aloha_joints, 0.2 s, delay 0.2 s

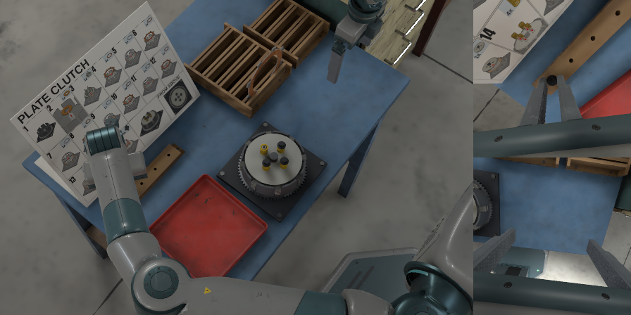R joints 116 49 -102 118 -72 89 -113, 511 -244 979, 0 0 -100, 0 -100 0, 128. L joints 93 36 -100 69 -85 83 -6, 740 314 821, 0 0 -100, -62 -79 0, 19. Torso joints 593. Camera 191 574 2140, 28 -34 -90, -77 -63 0
[1.619, 0.625, -1.740, 1.197, -1.485, 1.455, -0.105, 0.15, 2.027, 0.856, -1.786, 2.063, -1.250, 1.551, -1.969, 1.00, 0.593]

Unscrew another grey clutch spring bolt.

[1.721, 0.646, -1.727, 1.386, -1.445, 1.529, -0.429, 0.12, 2.030, 0.855, -1.784, 2.061, -1.246, 1.554, -1.970, 1.00, 0.590]
